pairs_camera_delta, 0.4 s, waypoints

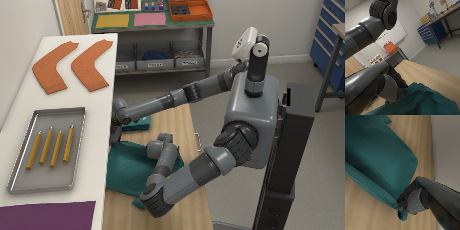R -275 132 1743, 2 36 93, -47 82 -31, 0, tips 16 42 124, 24 54 126, 6 54 125, -13 47 121. L -17 162 1655, 11 54 83, -16 84 -52, 0, tips 14 -38 124, 24 -51 125, 6 -52 125, -13 -48 121. Base. Camera 1273, -2 -77 -64

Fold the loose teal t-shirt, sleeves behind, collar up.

R: position x=-5 y=+12 z=-10 rotation rx=+7.3 ry=+0.1 rz=+0.5 thumb thumb_x=+7 thumb_y=+41 thumb_z=-22 index index_x=-2 index_y=-25 index_z=-12 middle middle_x=+0 middle_y=-14 middle_z=-7 ring ring_x=-1 ring_y=+0 ring_z=+0 | L: position x=-5 y=+20 z=-12 rotation rx=+4.4 ry=+1.1 rz=-0.7 thumb thumb_x=+9 thumb_y=-39 thumb_z=-21 index index_x=-2 index_y=+24 index_z=-13 middle middle_x=+0 middle_y=+12 middle_z=-7 ring ring_x=+0 ring_y=+0 ring_z=+0 | base forward=+0 left=+0 turn_left=+0.0
